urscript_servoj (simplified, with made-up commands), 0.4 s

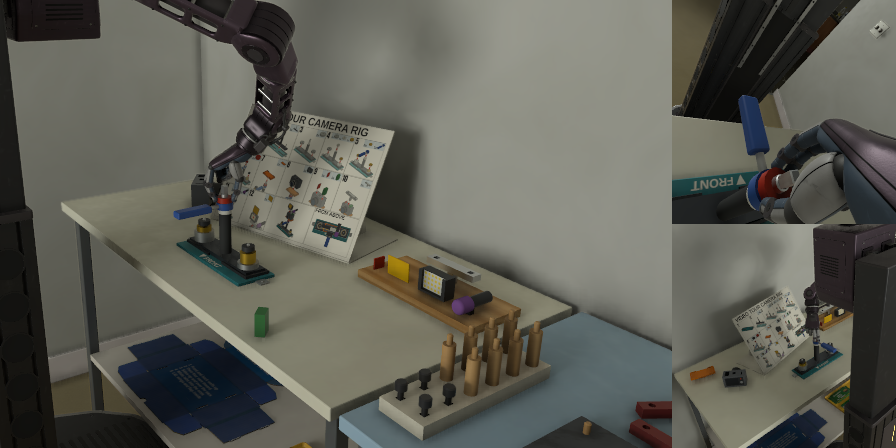R joints 64 39 -115 86 116 -52 -109, 334 -129 145, -1 0 -100, -73 69 0, 24, tips 13 20 104, 20 57 105, 6 58 105, -8 35 47, -19 35 43. Torso joints 853. Base. Camera -425 -1440 636, 59 73 -34, 78 -62 3
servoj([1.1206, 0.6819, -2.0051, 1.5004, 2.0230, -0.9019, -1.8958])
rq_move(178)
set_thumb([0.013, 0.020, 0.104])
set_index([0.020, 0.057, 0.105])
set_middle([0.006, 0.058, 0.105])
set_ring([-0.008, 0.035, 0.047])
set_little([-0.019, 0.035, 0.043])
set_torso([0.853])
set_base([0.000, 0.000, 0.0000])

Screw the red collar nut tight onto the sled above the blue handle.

servoj([1.1000, 0.7483, -1.9895, 1.5561, 2.0281, -0.7697, -1.7440])
rq_move(225)
set_thumb([0.014, 0.035, 0.101])
set_index([0.019, 0.049, 0.103])
set_middle([0.005, 0.052, 0.102])
set_little([-0.018, 0.035, 0.042])
set_base([0.000, 0.000, 0.0001])
